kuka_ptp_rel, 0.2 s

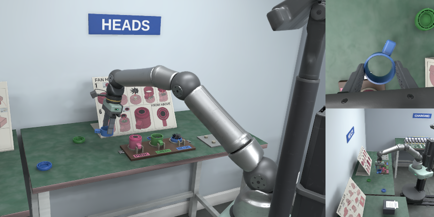R joints -10 45 -19 60 24 73 -74, 709 46 105, 8 17 -98, 90 -43 0, 55. Torso joints 381. Base. Camera -229 933 644, 56 -76 -32, -79 -61 6

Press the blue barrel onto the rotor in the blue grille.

PTP_REL {A1 2.59, A2 -1.54, A3 1.96, A4 2.29, A5 -1.17, A6 0.59, A7 -9.88}
GRIP(50.0)
